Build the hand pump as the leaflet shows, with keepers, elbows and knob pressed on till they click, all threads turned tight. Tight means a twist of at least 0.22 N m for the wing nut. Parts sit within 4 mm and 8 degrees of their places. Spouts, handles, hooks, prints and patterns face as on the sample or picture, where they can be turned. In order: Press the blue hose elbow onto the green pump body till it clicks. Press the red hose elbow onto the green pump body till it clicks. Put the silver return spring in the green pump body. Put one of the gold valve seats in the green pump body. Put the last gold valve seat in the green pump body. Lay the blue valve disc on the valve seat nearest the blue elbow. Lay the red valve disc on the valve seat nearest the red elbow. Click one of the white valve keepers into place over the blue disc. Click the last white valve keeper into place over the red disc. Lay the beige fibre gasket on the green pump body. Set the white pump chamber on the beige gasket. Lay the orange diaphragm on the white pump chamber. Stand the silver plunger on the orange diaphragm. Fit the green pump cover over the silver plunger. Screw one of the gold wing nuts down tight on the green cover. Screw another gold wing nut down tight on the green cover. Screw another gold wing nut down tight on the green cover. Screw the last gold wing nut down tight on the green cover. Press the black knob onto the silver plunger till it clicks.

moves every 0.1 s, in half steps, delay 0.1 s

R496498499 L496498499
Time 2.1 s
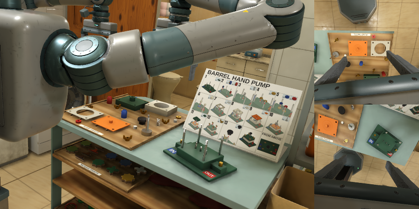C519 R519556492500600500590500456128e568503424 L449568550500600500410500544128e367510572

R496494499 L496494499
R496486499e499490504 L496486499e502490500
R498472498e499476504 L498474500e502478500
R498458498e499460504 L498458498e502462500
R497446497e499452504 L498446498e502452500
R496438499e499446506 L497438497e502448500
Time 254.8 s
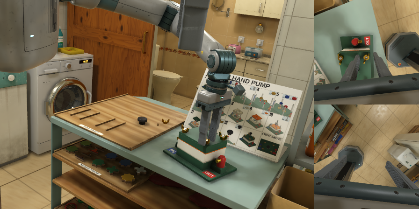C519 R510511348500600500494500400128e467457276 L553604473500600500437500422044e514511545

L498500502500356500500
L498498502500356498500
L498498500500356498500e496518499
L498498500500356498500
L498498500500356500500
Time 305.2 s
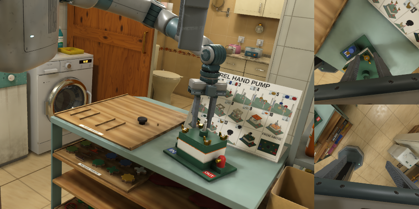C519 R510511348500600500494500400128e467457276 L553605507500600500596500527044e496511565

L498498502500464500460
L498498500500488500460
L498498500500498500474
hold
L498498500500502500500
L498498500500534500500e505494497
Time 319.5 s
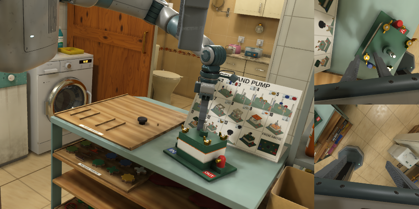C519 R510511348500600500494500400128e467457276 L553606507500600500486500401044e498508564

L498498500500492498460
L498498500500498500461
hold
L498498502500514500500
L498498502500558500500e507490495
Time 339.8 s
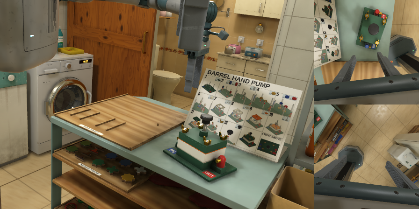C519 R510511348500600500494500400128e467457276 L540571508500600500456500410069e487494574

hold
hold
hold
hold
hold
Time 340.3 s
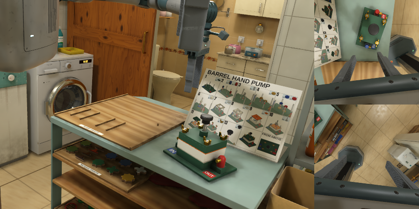C519 R510511348500600500494500400128e467457276 L540571508500600500456500410069e487494574

done
